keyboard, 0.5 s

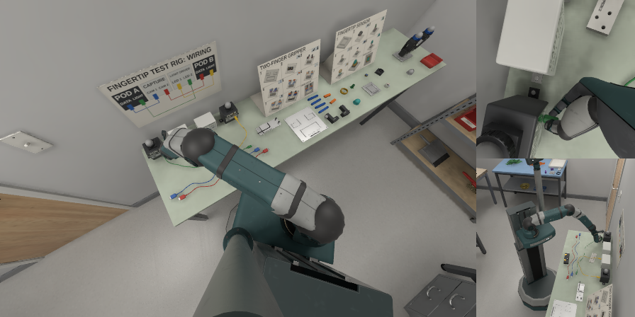R -410 852 358, -85 52 13, 53 83 17, 0, tips 14 37 124, 16 59 126, 7 45 63. Base. Camera 894, 0 93 36, 100 0 0

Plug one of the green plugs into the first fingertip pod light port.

> d5 f2 s6 i5 q4 j4
